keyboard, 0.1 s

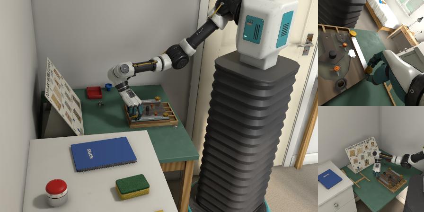R -66 915 1524, 0 100 -1, 79 0 -61, 27, tips 14 26 124, 24 67 125, 6 68 125, -10 40 66, -21 39 60. Base. Camera 978, 3 49 87, 100 -6 0

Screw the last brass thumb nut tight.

> s1 e1 x6 thumb 1 5 0 index 0 -5 0 middle 0 -5 0
